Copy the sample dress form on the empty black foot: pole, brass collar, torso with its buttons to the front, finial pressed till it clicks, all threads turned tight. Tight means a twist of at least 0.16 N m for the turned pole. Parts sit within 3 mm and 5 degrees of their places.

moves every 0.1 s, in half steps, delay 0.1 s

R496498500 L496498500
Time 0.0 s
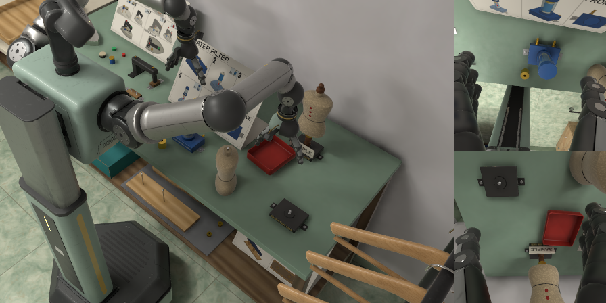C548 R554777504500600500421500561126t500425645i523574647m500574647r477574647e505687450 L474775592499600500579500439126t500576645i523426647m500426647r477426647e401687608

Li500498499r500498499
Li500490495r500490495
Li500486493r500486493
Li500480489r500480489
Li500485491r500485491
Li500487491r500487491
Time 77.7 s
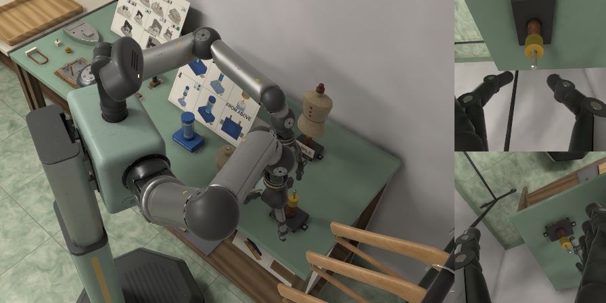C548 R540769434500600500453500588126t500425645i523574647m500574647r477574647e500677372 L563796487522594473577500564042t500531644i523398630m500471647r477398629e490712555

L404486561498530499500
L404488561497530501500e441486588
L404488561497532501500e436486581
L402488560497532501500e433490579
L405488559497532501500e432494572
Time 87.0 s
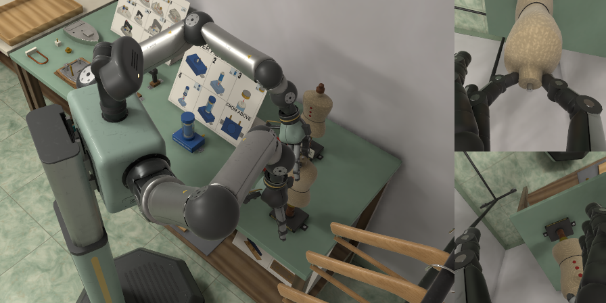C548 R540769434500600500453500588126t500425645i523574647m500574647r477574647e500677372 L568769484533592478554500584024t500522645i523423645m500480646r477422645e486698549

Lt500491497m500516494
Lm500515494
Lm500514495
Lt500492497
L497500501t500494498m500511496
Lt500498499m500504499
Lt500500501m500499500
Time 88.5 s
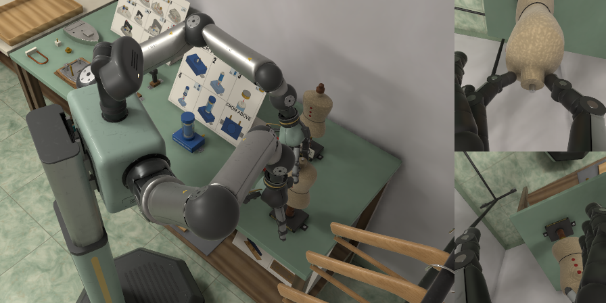C548 R540769434500600500453500588126t500425645i523574647m500574647r477574647e500677372 L568771484534592478554500584036t500528645i523416642m500474647r477416642e487700549

L495476502i500490493r500490494
L495454504500498500500i500492494r500492494
L489436519501494498500i500493495r500494495
L477432540499490497500
L461454577498482499500e462474564
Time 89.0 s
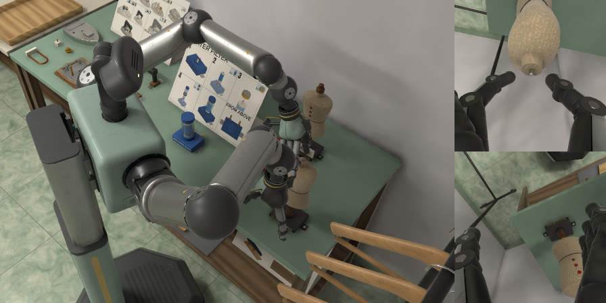C548 R540769434500600500453500588126t500425645i523574647m500574647r477574647e500677372 L567762486534592479553500585038t500529645i523400631m500473647r477400632e484695549

L447486610500478500500i500499499e452488593
L442502628500476500500r500499499e447502606
L440508627498476499500e442508603
L440510622498474499500
L440510622500474500500
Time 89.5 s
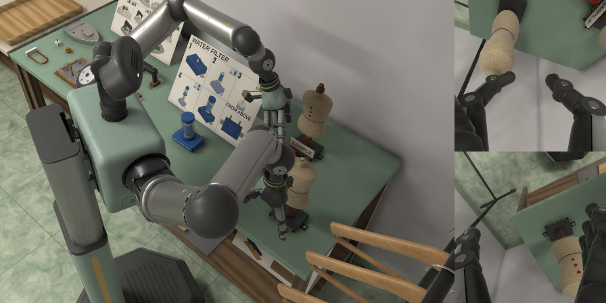C548 R540769435500600500453500588126t500425645i523574647m500574647r477574647e500677372 L554758513539591485535500594038t500529645i523397629m500473647r477398629e471693574

L441510621502476501500
L442510623500476500500e419504567
L441510625500476500500e408494558
L441508625500476500500e412506554
L440508622500476500500e418522552
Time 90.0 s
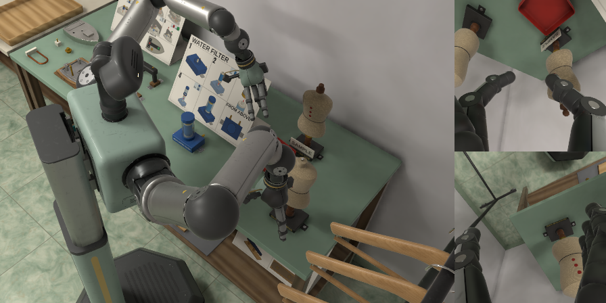C548 R540769434500600500453500588126t500425645i523574647m500574647r477574647e500677372 L539761547542590495512500599038t500529645i523397629m500473647r477397629e449695595

L442510623501474498500e414518543
L442510623501474498500e412512533
L443510622500476500500e417518529
L442510623500476500500
L442510623502474501500e430532523
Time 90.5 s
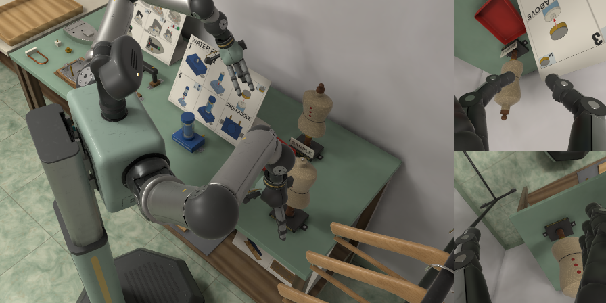C548 R540769435500600500453500588126t500425645i523574647m500574647r477574647e500677372 L524764581544590504489501599038t500529645i523397629m500473647r477397629e424700606

L442508623503474499500e431520512
L442508623501476498500e435522509
L444508620501476498500e444528510
L443510622503474499500e454532508
L443510622503474499500e462530506
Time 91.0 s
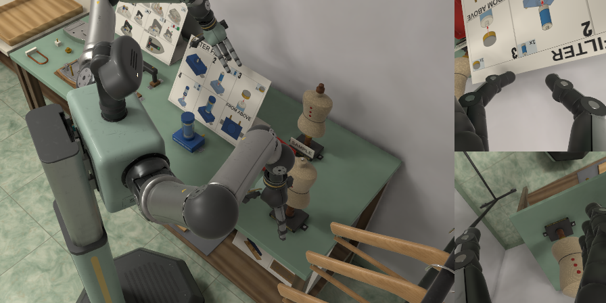C548 R539769435500600500453500588126t500425645i523574647m500574647r477574647e500677372 L510766611542590513469501595038t500529645i523397629m500473647r477397629e405708611

L443510622500474500500e468528505
L445508623501474498500e473524503
L443510622503476499500e485520503
L443508622503476499500e492512502
L444510620503474499500e498512503
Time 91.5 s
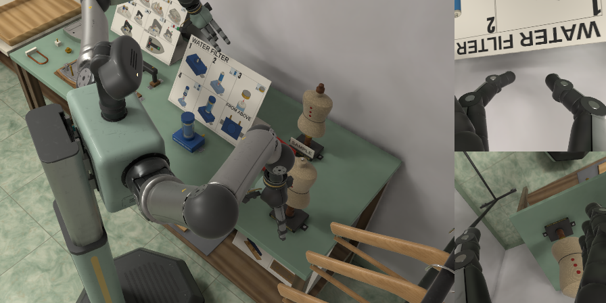C548 R539769435500600500453500588126t500425645i523574647m500574647r477574647e500677372 L495769645539589523448501585038t500529645i523397629m500473647r477397629e396716612

L444510620503474499500
L444516620503474499500
L449530616503474499500
L454552607503476499500
L467582580503480499500
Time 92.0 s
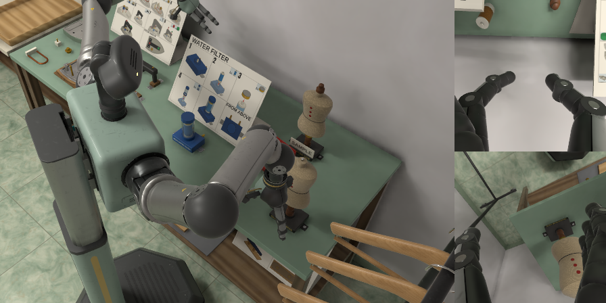C548 R539769435500600500453500588126t500425645i523574647m500574647r477574647e500677372 L478775682532589533428501569038t500529645i523397629m500473647r477397629e398718613

L478608552503486499500
L492624523503492499500
L500630504
L503620495
L505606491
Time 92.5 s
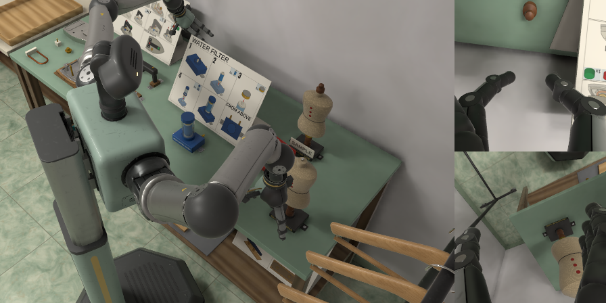C548 R539769435500600500453500588126t500425645i523574647m500574647r477574647e500677372 L472805695528589537420500560038t500529645i523397629m500473647r477397629e401728615

L507588492
L506572494
L503552495
L500536496
L500518496
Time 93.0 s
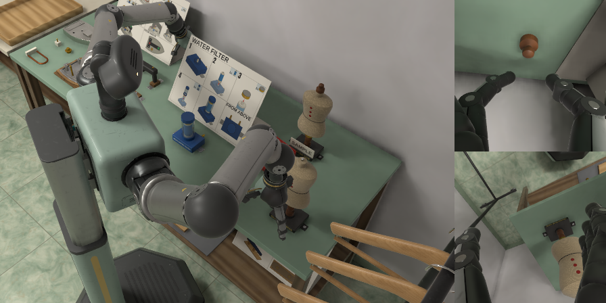C548 R539769435500600500453500588126t500425645i523574647m500574647r477574647e500677372 L473828695528589537420500560038t500529645i523397629m500473647r477397629e405736616

hold
hold
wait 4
L500496496
hold
L500496496
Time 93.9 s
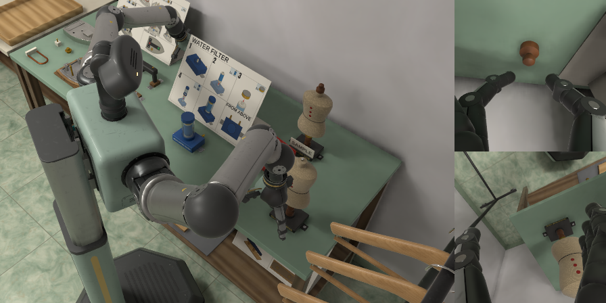C548 R539769435500600500453500588126t500425645i523574647m500574647r477574647e500677372 L473830694529588537421500561038t500529645i523397629m500473647r477397629e405737616

hold
hold
L503508499t500499500m500501500
L504518500t500495499i500502501m500508498r500501501
L504524500t500498500i500501500m500502500r500500501
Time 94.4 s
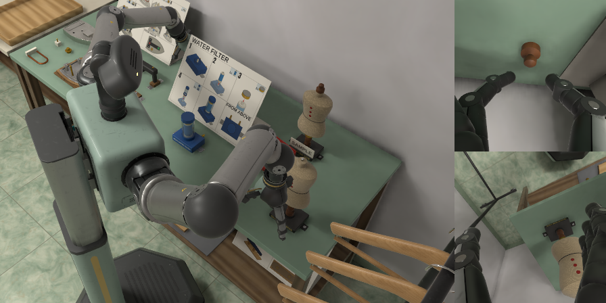C548 R539769435500600500453500588126t500425645i523574647m500574647r477574647e500677372 L474832694529588537421500561037t500529645i523397629m500474647r477397629e406737616

L503524499502502501500t500496499m500505499
L501524498t500499500i500499499m500498501
L499522497i500500501
L499512497500500500500r500499499
Li500499500m500499500
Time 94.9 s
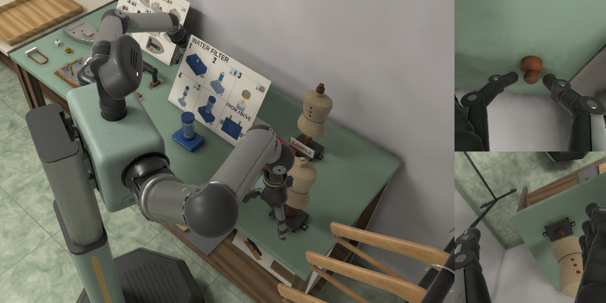C548 R539769435500600500453500588126t500425645i523574647m500574647r477574647e500677372 L474839695528588537421499561031t500525645i523397629m500476647r477399631e409740616

hold
Lr500498498
Lt500499500m500502500
Lt500495500m500506500
Lt500492500m500509500
Lt500490500i500499499m500505500r500498498
Lt500495500m500505500
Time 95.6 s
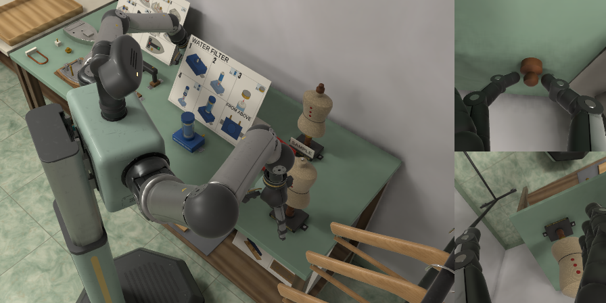C548 R539769435500600500453500588126t500425645i523574647m500574647r477574647e500677372 L474839695528588537421500561024t500522645i523398630m500481647r477399631e409741616

Lt500495500m500505500
Lt500496498i500500499m500510496r500499499
Lt500486493i500502502m500524488r500501501
L498494499t500477488i500505504m500535479r500504503
L499476497t500478489i500506505m500533481r500507505
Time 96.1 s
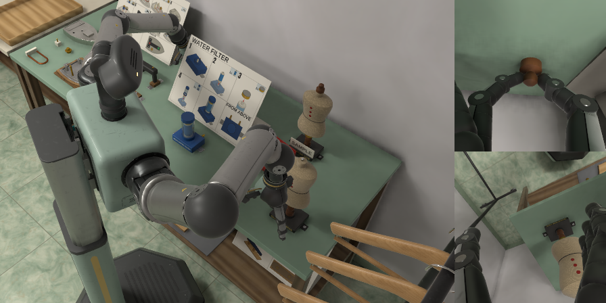C548 R539769435500600500453500588126t500425645i523574647m500574647r477574647e500677372 L474839695528588537421500561014t500517645i523401632m500485646r477400632e409741616

L499452497t500477488i500507505m500535479r500507505
L497424496500504500500t500476488i500507505m500536478r500507505
L497402496500510500500m500537477r500507504
L497380498500516500500t500476488i500506504r500507504
L498368499500520500500r500507504
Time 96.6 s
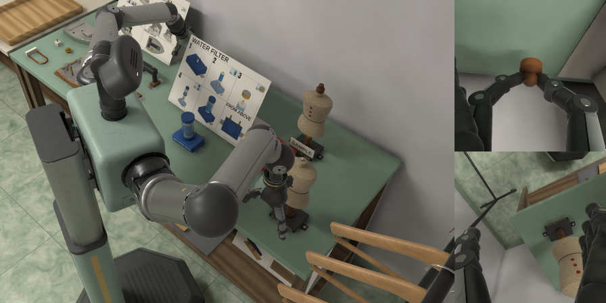C548 R539769435500600500453500588126t500425645i523574647m500574647r477574647e500677372 L474827695529588537422500563013t500516644i523409638m500485646r477409638e404735616

L498360499500522500500r500507504
L499358497499522502500i500502501r500507504
L502360492499522502500e522442494
L508366482500522500500
L519378451500522500500i500502501
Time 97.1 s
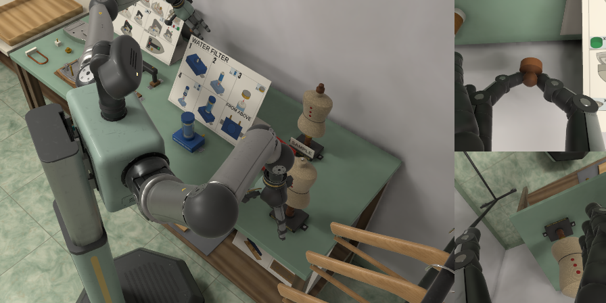C548 R539769435500600500453500588126t500425645i523574647m500574647r477574647e500677372 L474788694536588529438500578013t500516644i523415642m500485646r477420645e402724615

L533404417499522502500
L544434394501522503500
L552458380500522500500i500502501
L553476376500522500500
L555486373499522502500e490496497
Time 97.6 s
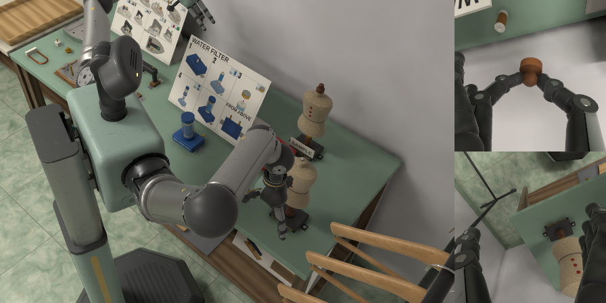C548 R539769435500600500453500588126t500425645i523574647m500574647r477574647e500677372 L484766673542588522455499589013t500516644i523417643m500485646r477421645e398718613

L556488371497522501500e504488497
L556488371498522499500e509478496
L555488373498522499500i500502501e512474495
L556488371498524499500
L555490373497524501500
